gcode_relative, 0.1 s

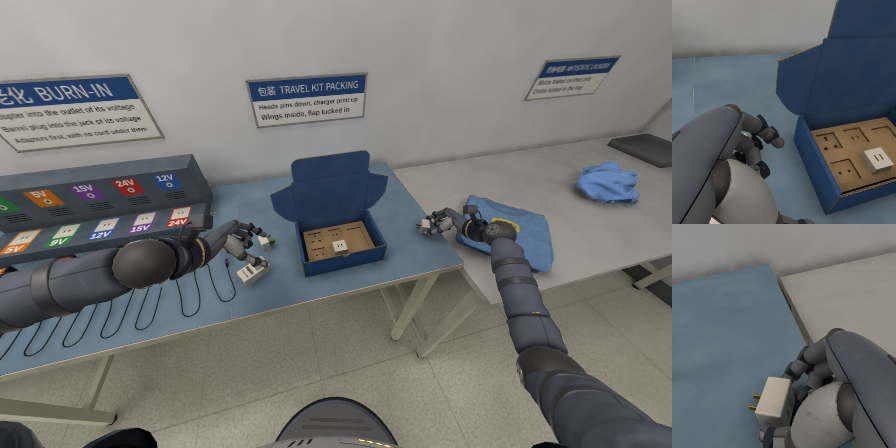R 673 -297 28, 22 67 -71, 97 -25 6, 23, tips 15 19 125, 15 71 126, 7 44 74, -10 40 66, -22 39 59. L 455 185 169, 19 -64 -75, -96 -28 0, 51, tips 15 -2 124, 15 -91 126, 6 -44 74, -10 -40 66, -21 -39 60. Head 1 46. Camera 131 2 587, 70 2 -72, 3 -100 0

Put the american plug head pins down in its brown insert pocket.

T1 G91 G1 X0.0 Y0.9 Z6.9 A-1.0 B-1.0 C1.0 S7.4
T1 M100 (thumb) 0.0 5.4 -2.1
T1 M100 (index) 0.9 -6.0 -2.1
T2 G91 G1 X0.0 Y0.0 Z0.0 A0.0 B0.0 C0.0 S50.2
